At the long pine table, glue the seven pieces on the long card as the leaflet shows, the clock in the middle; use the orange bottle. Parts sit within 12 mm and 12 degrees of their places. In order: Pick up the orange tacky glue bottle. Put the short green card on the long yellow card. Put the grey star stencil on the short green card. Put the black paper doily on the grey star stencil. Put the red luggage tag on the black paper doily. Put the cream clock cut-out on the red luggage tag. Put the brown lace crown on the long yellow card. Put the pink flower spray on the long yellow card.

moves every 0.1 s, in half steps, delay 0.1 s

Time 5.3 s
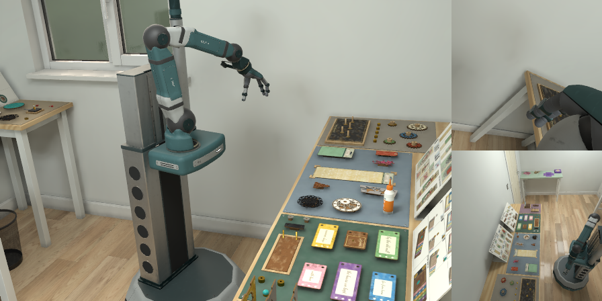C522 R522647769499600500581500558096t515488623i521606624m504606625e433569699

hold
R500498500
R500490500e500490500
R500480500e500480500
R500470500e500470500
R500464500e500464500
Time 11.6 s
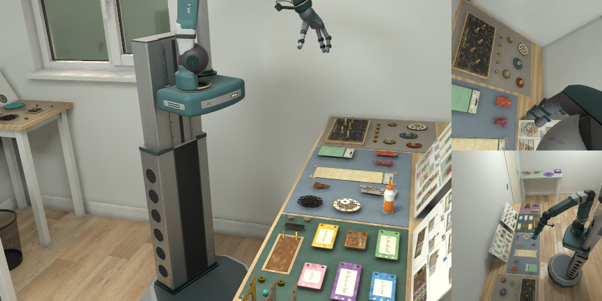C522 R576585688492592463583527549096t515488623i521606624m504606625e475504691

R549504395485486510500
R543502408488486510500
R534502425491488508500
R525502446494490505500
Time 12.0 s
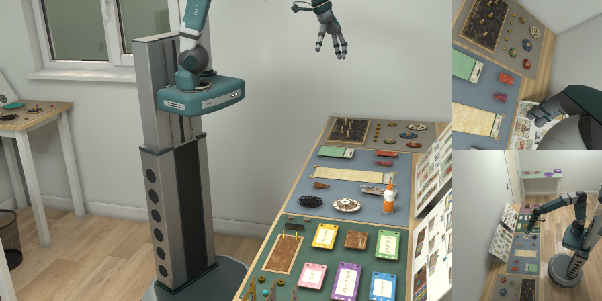C522 R586585669488587453575539553096t515488623i521606624m504606625e488506688

R513500469497494503500
hold
R498500494
hold
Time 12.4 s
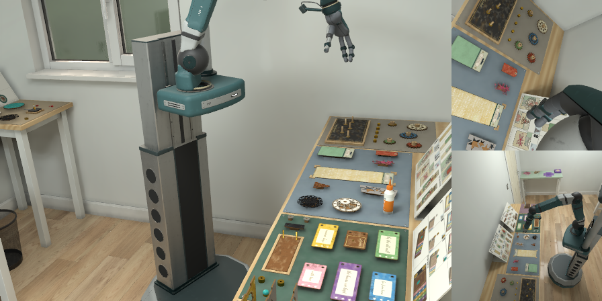C522 R588585663488586451573541555096t515488623i521606624m504606625e491507687

R499500498500500500500
R500500500
R504512492499500496500t500511501i500489501m500488500
R509534477495500488500
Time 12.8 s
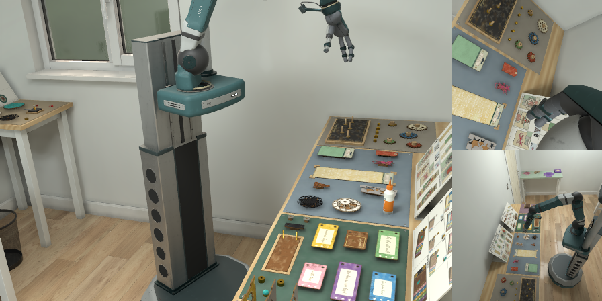C522 R588586663489586450573541555096t515488623i521605624m504606625e491507687

R515560462494500479500t500513501i500487501m500488500
R519578451490500475500t500512500i500489500m500488500
R523588443486500470500t500512500i500489500m500488500
R526594440485500469500t500503500i500501500m500497500
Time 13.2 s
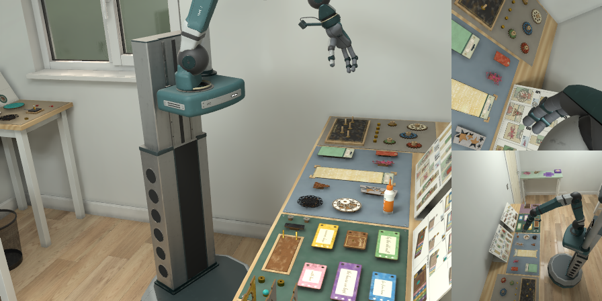C522 R592599654501584446578533552069t515504625i521588626m504589625e494508684

R525596438483500467500t500511500i500495500m500497500
R526600437482500468500t500504500m500496500
R526598440480500470500t500503500i500497500
R526600440480500470500t500499500m500499500
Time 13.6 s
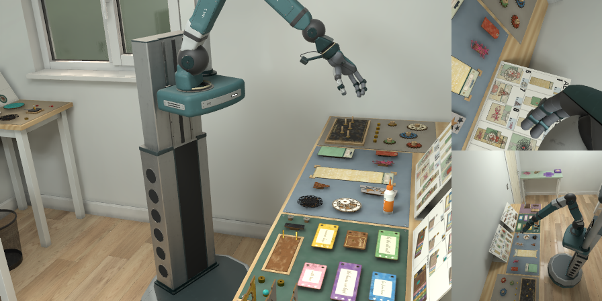C522 R599619641518575436585521549055t515513625i521583626m504583625e505514678

R525600438477500469500t501514498i500492499m500496499
R526600437477500469500t500500499i500497500m500499500
R527600439476502471500t500509499i500494499m500496499
R527602439477502472500t499493501i500503500m500501500
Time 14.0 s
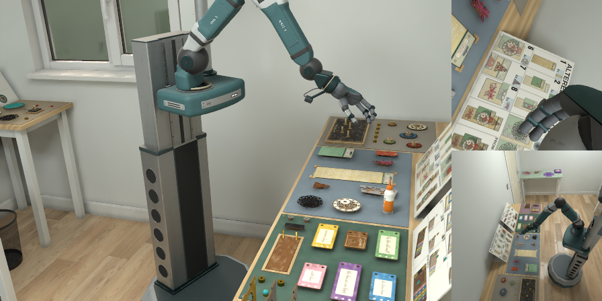C522 R605639628532559426588510546046t516518624i521579626m504580625e522530668

R527604444477502475500
R522608451479502478500
R517604460485502484500
R513598471491502489500
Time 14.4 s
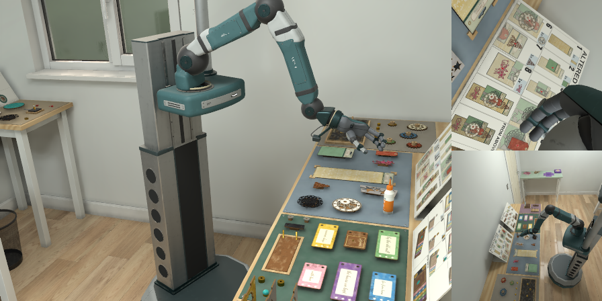C522 R610660616539542418590502543053t515513625i521581625m504581625e536555658

R510582481495502494500
R507566489
R503542495499500498500
R502518499
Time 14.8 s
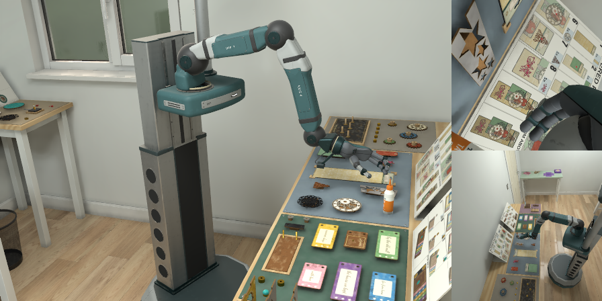C522 R612676612539538416591500542053t515513625i521581625m504581625e540569655

hold
hold
hold
R506516485500502500500
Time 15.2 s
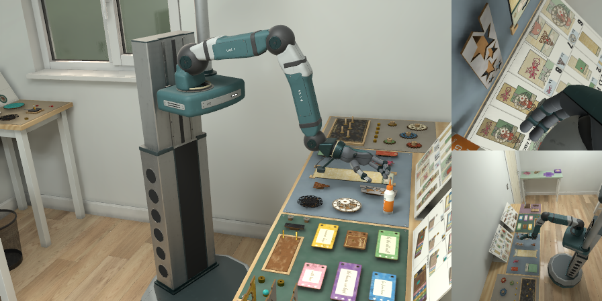C522 R612677612539538416591500542053t515513625i521581625m504581625e540570655

R512532470500504500500
R514538463500504500500
R515534462500504500500
R515528465500504500500
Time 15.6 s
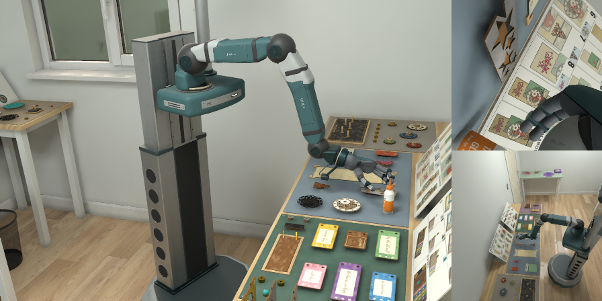C522 R615684605537537415592500539053t515513625i521581625m504581625e540579652

R513522469500504500500
R510514474
R508508478500502500500
hold
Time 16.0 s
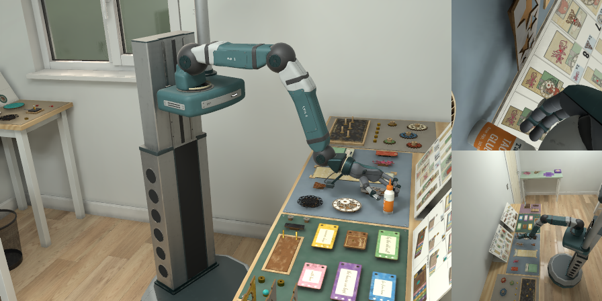C522 R617687599535537414593500537053t515513625i521581625m504581625e539584650

hold
hold
hold
R492490519500498500500
R485478541500496500500
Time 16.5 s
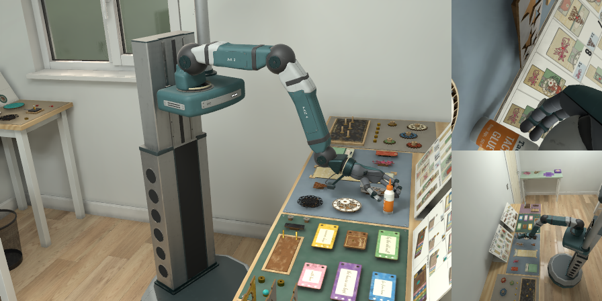C522 R617687599535537414593500537053t515513625i521581625m504581625e539583651

R479466551500494500500
R478460549500494500500
R482462538
R489468527500496500500
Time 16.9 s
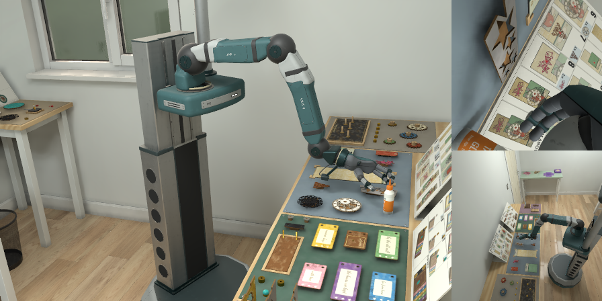C522 R613680609538538416591500541053t515513625i521581625m504581625e540573654

R493482514
hold
hold
hold
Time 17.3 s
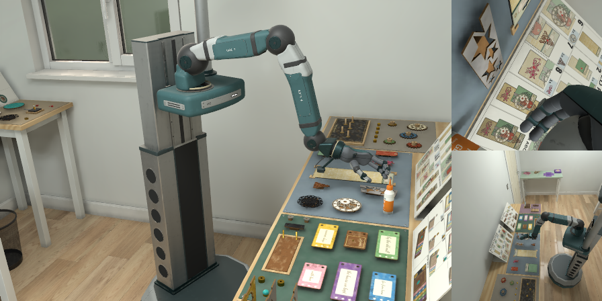C522 R612677612539538416591500542053t515513625i521581625m504581625e540570655

R491500508
R481500515
R485500513
hold
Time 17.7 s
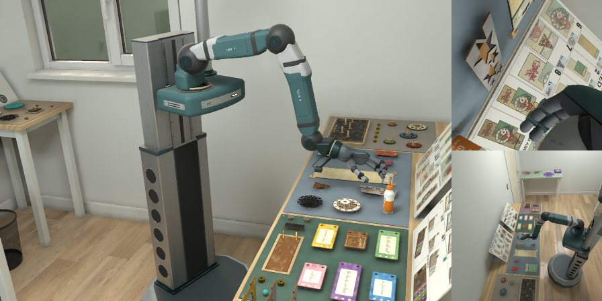C522 R609677614539538416590500543053t515513625i521581625m504581625e540569656

hold
hold
R506516485
R513530471500504500500
R516538463500504500500
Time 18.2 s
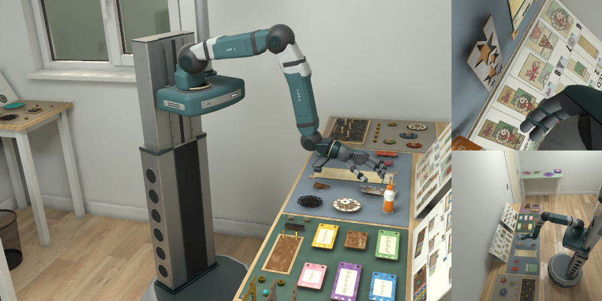C522 R610679612539538416591500542053t515513625i521581625m504581625e540573654

R515534462500504500500
R515528465500504500500
R513520469500504500500
R511512473
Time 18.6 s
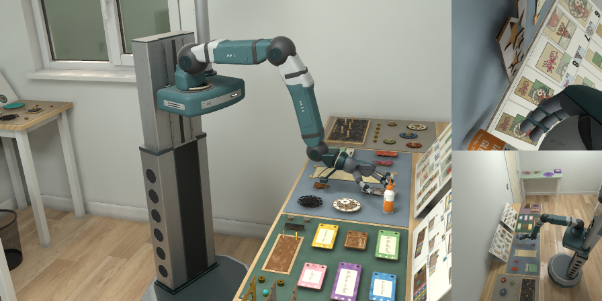C522 R613686604536537415592500539053t515513625i521581625m504581625e540581651

R508508481500502500500
R505504491
R502502496
hold
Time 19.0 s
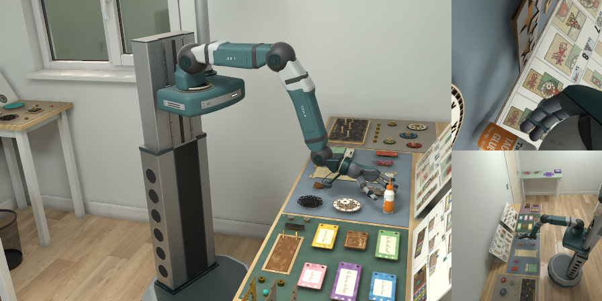C522 R615687601535537414593500538053t515513625i521581625m504581625e539583651

hold
Rt500506500i500495500m500496501
hold
Ri500495500m500495500
Rt500505500i500495500m500494500
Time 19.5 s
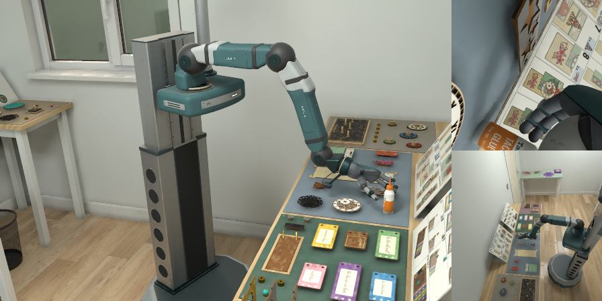C522 R615687601535537414593500538045t515517625i521577625m504578626e539583651

Rt500505500i500495500m500494500
Ri500495500m500495500
Rt500505500i500495500m500494500
Rt500505500i500495500m500494500
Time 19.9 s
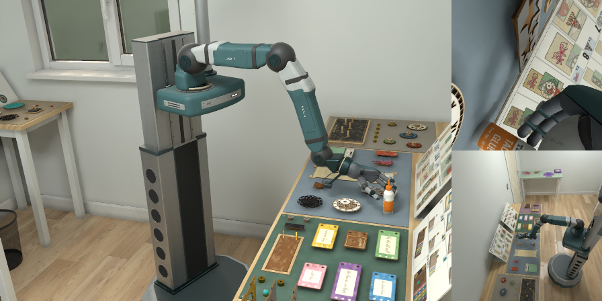C522 R615687601535537414593500538034t515522625i521572625m504572626e539583651

Rt500505500i500495500m500494500
Rt500505500i500495500m500494500
Rt500506500i500495500m500494500
Rt500506500i500495500m500494500
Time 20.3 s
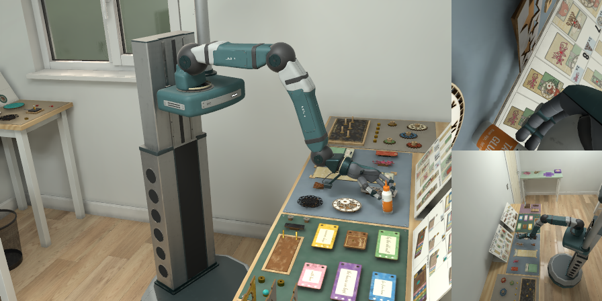C522 R615687601535537414593500538023t515528625i521566625m504565626e539583651

Rt500500499i500495500m500500499
Rt500500499i500495500m500500499
Rt500507498i500498499m500496498
Rt501511498i500497499m500494499
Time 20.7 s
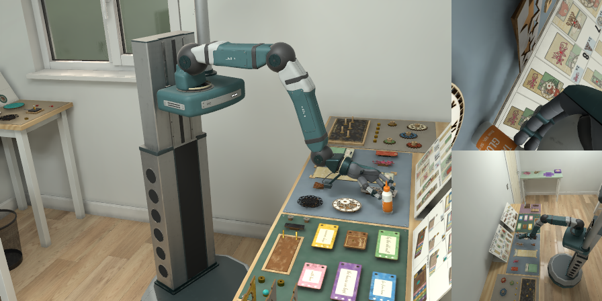C522 R615687601535537414593500538018t515528624i521560626m504564625e539583651

Rt501511498i500497499
Rt500502501i500497501m500496501
Rt499500502i500497501m500496501
Rt499500501i500496500m500496500
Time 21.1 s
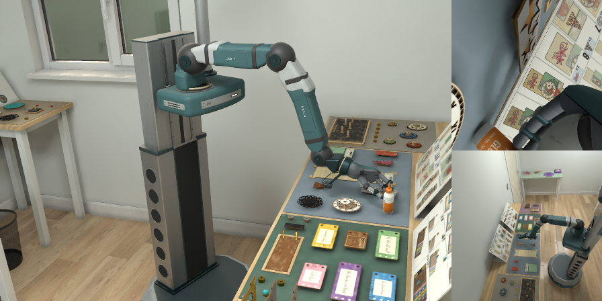C522 R615687601535537414593500538005t516537624i521557625m504558625e539583651

Rt500504500i500494500m500494500
Rt500506500i500495500m500495500
Rt500505500
Rt500503499i500496499m500498499
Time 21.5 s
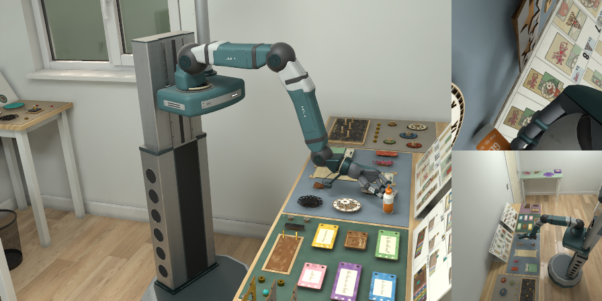C522 R615687601535537414593500538000t515540625i521552626m504551626e539583651

Rt501508497i499493497m500497498
Rt501512495i499491496m500496498
Rt502516494i499489495m500495498
hold
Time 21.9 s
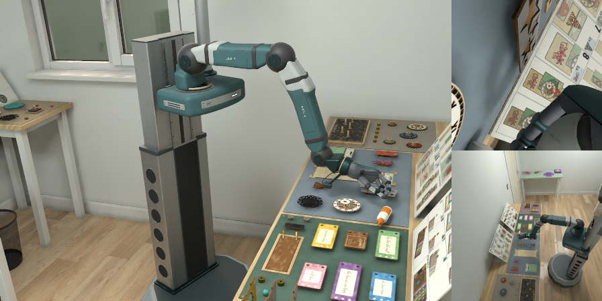C522 R615687601535537414593500538000t514542624i521551625m504549625e539583651

Rt502511496i499491497m501497499
Rt501502499i499497499m501500500
Rt500501499i499498499m500501500
Rt500501499
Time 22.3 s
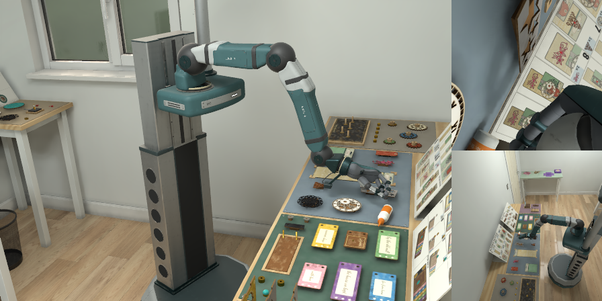C522 R615687601535537414593500538000t515542624i521551626m504549625e539583651

Ri500498499
hold
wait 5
R500488500
R500474500
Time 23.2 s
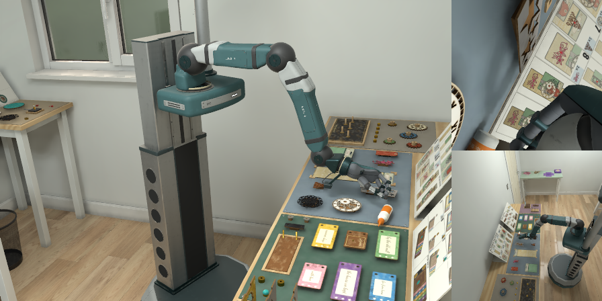C522 R615687601535537414593500538000t514541624i522551625m504550625e539582651

R500458500
R498450501
R500448500
R499454498t501503499
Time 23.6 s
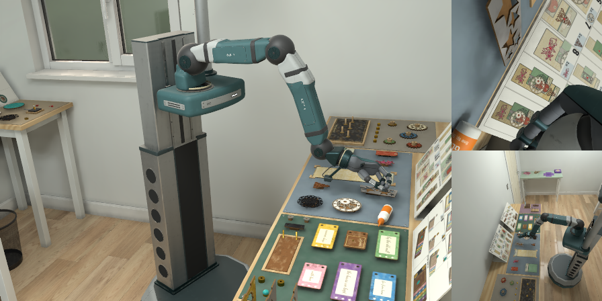C522 R615678601535537414593500538000t514541624i522551625m504550625e538573651

R500472497
hold
hold
hold
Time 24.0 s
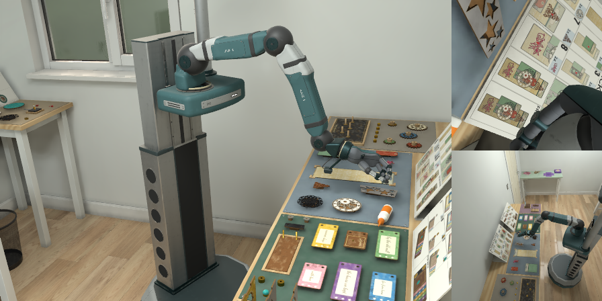C522 R615674601535537414593500538000t515542623i522551625m504550625e538570652

R494490518519504495500
R488478536539510491500t500495501i500505501m500507501
R483470552555516488500t500481502i501519502m500516502
R480466561564520486500t500472501i501524501m500525501
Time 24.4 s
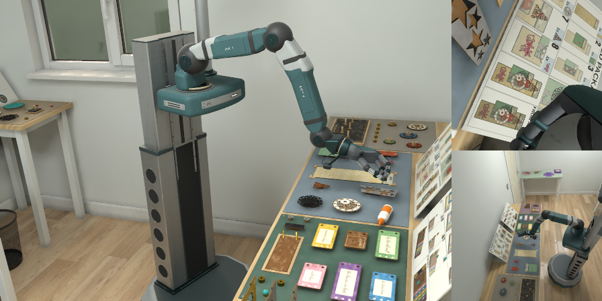C522 R613671606533551421594490532000t515540624i522553626m504553625e537562654

R479464566570524487500i499523500m501519500
R481464568571528489500i499514498m500516499
R479464569572530490500
R478464567570534491500
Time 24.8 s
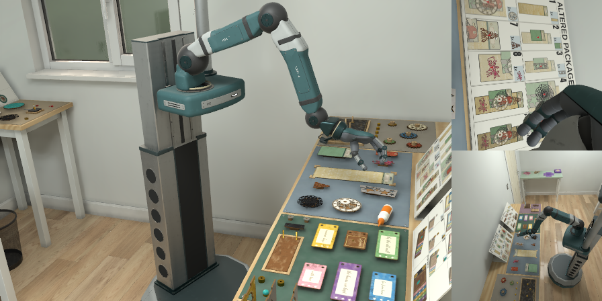C522 R609665621527581449596471505048t515514625i521578626m504577626e532547660

R478466567569536493500m500502500
R478466567567538494500
R479468569566540495500
R479468569564542496500
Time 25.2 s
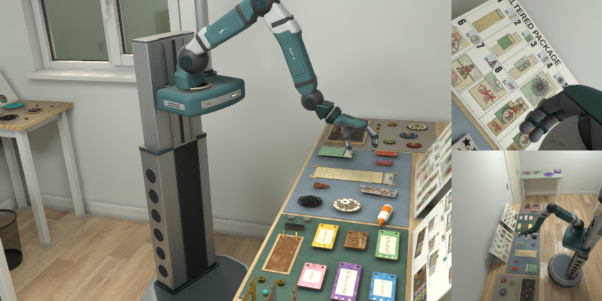C522 R604658636524596487590473465052t515513625i521580625m504580625e527535666

R480472563560542497500
R481476559551538499500
R485482548540530501500
R489486534530522502500
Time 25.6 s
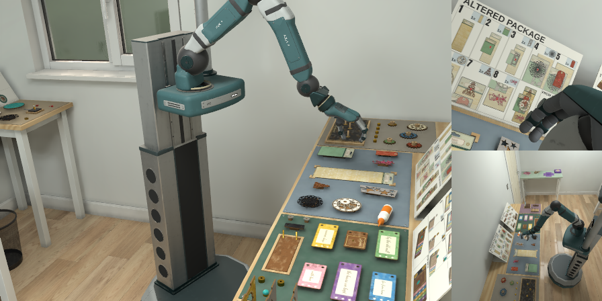C522 R599653650527594519575493434052t515513625i521580625m504580625e522528671

R495490519517512502500
hold
hold
R500500500500500500500
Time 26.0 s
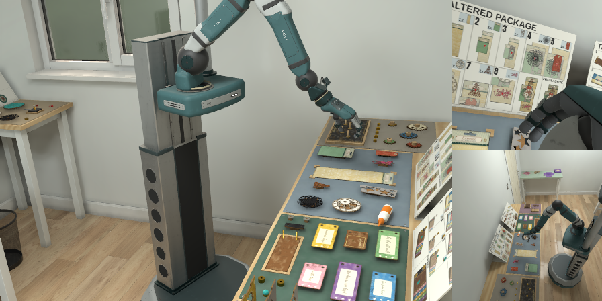C522 R598651654528592527569500428052t515513625i521580625m504580625e521527672

hold
B500500494
B500500484
B500500471
R500500497 B500500459
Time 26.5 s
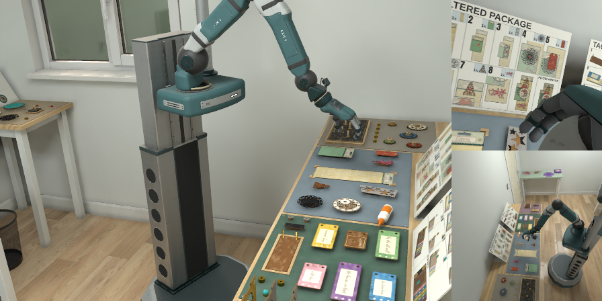C522 R596651648529592526566500425052t515513625i521580625m504580625e520527670

B500500449
R499500498 B500500440
R499500498 B500500432
B501500426
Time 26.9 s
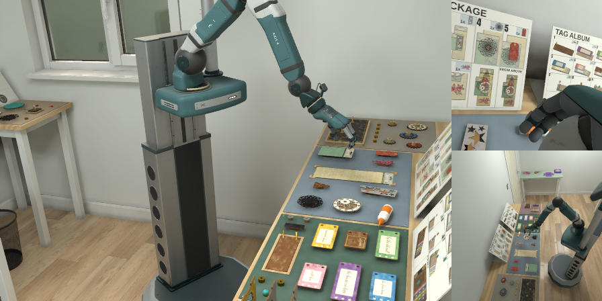C522 R585651625532592520553500415052t515513625i521580625m504580625e513527659

R499500498 B501500422
R499500498 B500500420
B500500419
B501500420
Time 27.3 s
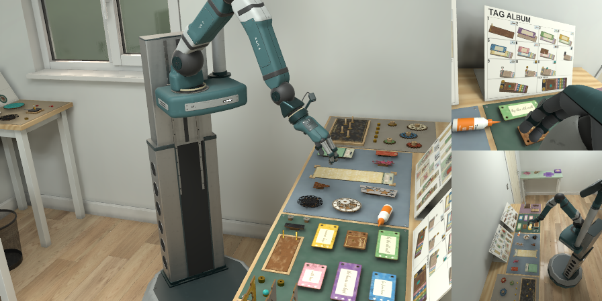C522 R564651597536592512532500405052t515513625i521580625m504580625e502527646

B501500424
B500500429
B500500435
B501500444
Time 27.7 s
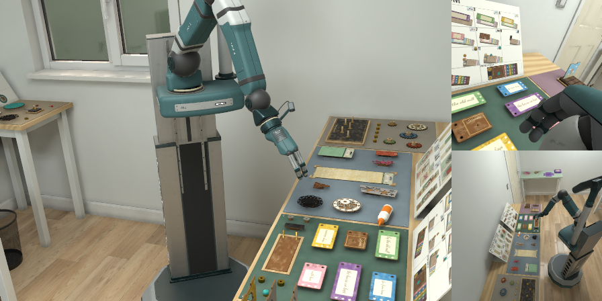C522 R539651576538592504511500401052t515513625i521580625m504580625e489527638

R500500500 B501500454
B500500464
R501500502 B500500476
B501500488
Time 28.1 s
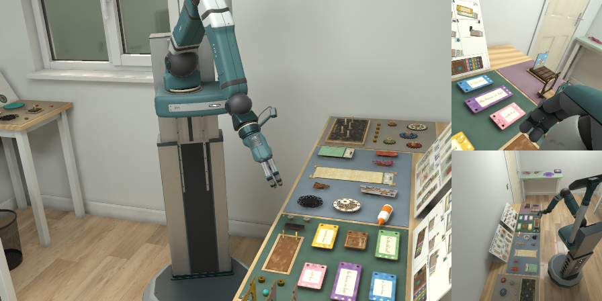C522 R525651567538592500500500400052t515513625i521580625m504580625e482527634

R501500502 B504500497
B510500500
B520500500
B530500499
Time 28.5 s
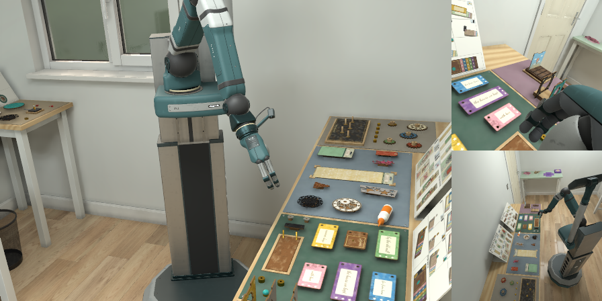C522 R525651564538592500500500400052t515513625i521580625m504580625e482527630

B540500497
B548500497
B555500497
B560500498
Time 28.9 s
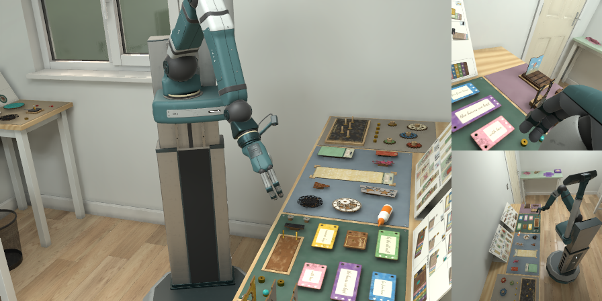C522 R526651544538592500500500400052t515513625i521580625m504580625e483527611

B565500498
B568500499
B571500499
B572500499
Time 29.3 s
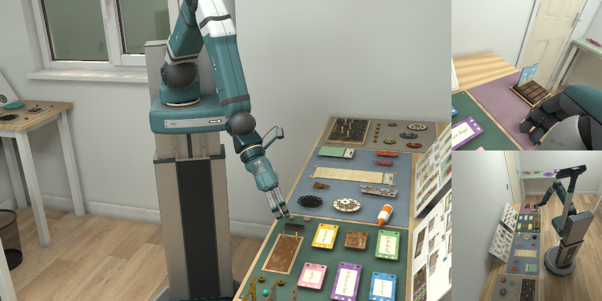C522 R527651516538592500500500400052t515513625i521580625m504580625e484527583

B571499498
B569499499
B564500500
B560500502
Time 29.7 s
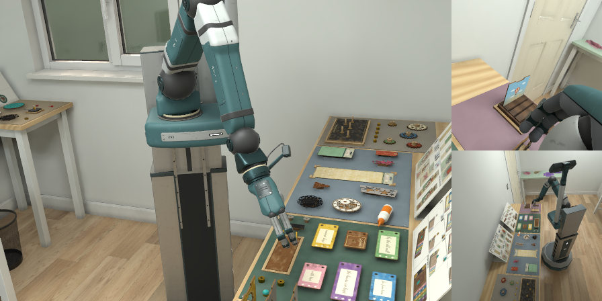C522 R528651486538592500500500400052t515513625i521580625m504580625e485527554

B553500500
B546500499
B537500500
R500498503 B528500500
